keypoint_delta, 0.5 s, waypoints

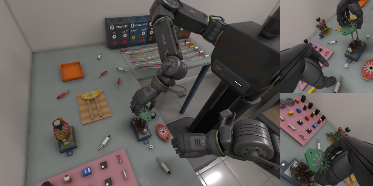R 58 460 332, -1 100 0, -91 -1 -42, 47, tips 13 9 104, 17 69 105, 4 69 105, -11 65 102, -23 65 92. L 175 446 195, 0 97 25, 100 0 -1, 15, tips 12 -20 105, 12 -59 105, 5 -37 62, -8 -34 56, -18 -33 50. Base. Camera 619, 7 73 68, 100 -9 0

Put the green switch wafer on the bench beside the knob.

R539496550489500493513500505t500508499i500494499m500496499r500500499l500500500 L500500500495500499504500499t500500500i500500500m500500500r500499499l500500500 B500500500
